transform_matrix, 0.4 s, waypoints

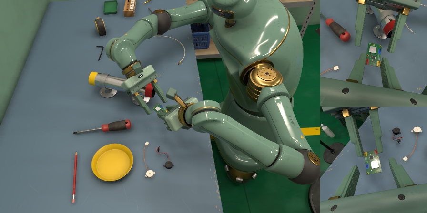R 563 236 97, -39 64 -66, 86 51 -1, 59. L 539 273 99, 39 -68 -62, -87 -50 0, 29. Camera 635 823 809, -9 -63 -77, -98 20 -5
right matrix: -0.334 0.858 -0.390 0.563 0.571 0.513 0.641 0.236 0.750 -0.009 -0.662 0.097; gripper: 0.059
left matrix: 0.314 -0.865 0.391 0.539 -0.536 -0.502 -0.679 0.273 0.783 0.003 -0.621 0.099; gripper: 0.029

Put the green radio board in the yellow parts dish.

right matrix: -0.335 0.859 -0.387 0.566 0.576 0.512 0.637 0.226 0.745 -0.010 -0.667 0.109; gripper: 0.060
left matrix: 0.315 -0.865 0.390 0.539 -0.536 -0.501 -0.679 0.273 0.783 0.005 -0.622 0.099; gripper: 0.019
